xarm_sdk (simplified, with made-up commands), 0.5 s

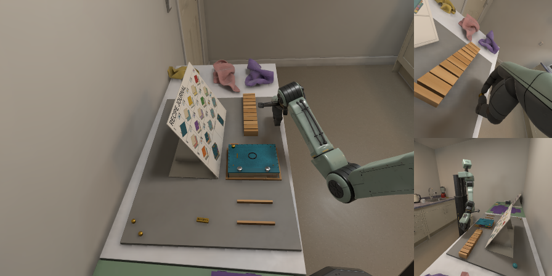R 377 -589 45, 0 -4 -100, 1 -100 4, 1, tips 22 40 129, 25 67 131, 8 53 82, -13 49 74. Base. Camera 499 372 817, 15 -73 -67, -99 -12 -8
arm.set_servo_cartesian([376.7, -588.7, 44.9, 177.7, 0.1, 0.7])
arm.set_gripper_position(6)
arm.move_thumb(22.1, 40.1, 129.0)
arm.move_index(24.6, 66.8, 131.0)
arm.move_middle(8.3, 53.1, 82.2)
arm.move_ring(-13.2, 49.2, 73.6)
base.move(0.0, 0.0, 0.0)

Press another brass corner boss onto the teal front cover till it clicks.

arm.set_servo_cartesian([388.4, -477.5, 60.4, 178.3, 0.0, 5.5])
arm.set_gripper_position(0)
arm.move_thumb(23.0, 43.1, 127.8)
arm.move_index(25.1, 63.9, 129.3)
arm.move_middle(8.3, 53.1, 82.1)
arm.move_ring(-13.3, 49.2, 73.5)
